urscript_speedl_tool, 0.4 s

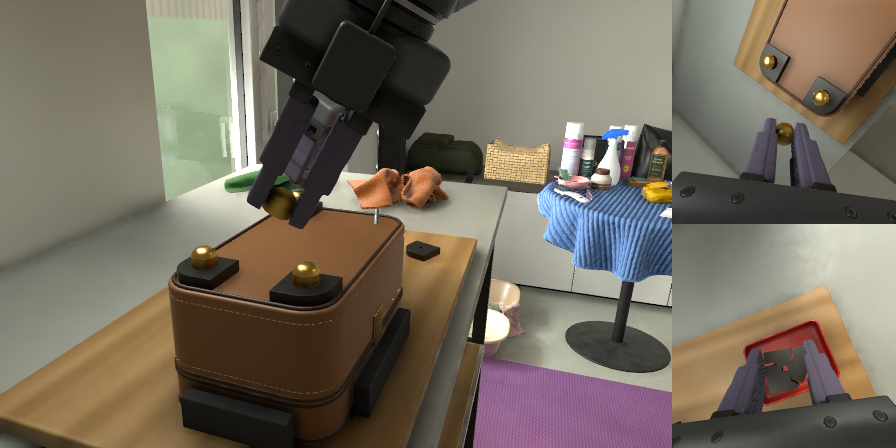R -46 184 792, -42 87 27, 53 -1 85, 41. L -33 97 341, -46 88 9, 89 46 -2, 19. Base. Camera 319, 0 33 95, 100 0 0

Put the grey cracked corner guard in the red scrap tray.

speedl(in_tool([-0.058, 0.004, 0.111, 0.00, 0.00, 0.00]), a=5) # right
rq_move(174) # right
speedl(in_tool([0.000, 0.000, 0.000, 0.00, 0.00, 0.00]), a=5) # left
rq_move(228) # left
set_base([0.000, 0.000, 0.000])
